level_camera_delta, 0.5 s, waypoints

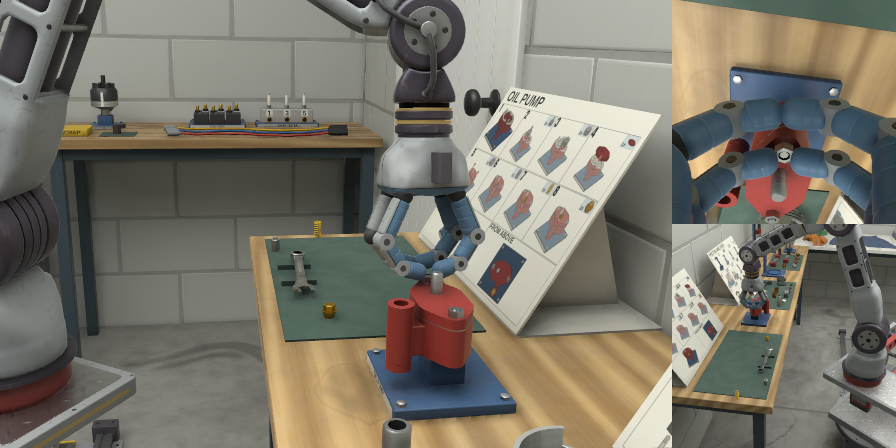R 97 249 707, 2 99 -12, 95 1 31, 0, tips 19 -7 130, 18 6 130, -18 11 131, -18 -12 131. Camera 343, 0 26 96, 100 -2 0

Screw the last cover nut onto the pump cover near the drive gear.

R517500497503617485500t500501500i500499499m500497498r500505498
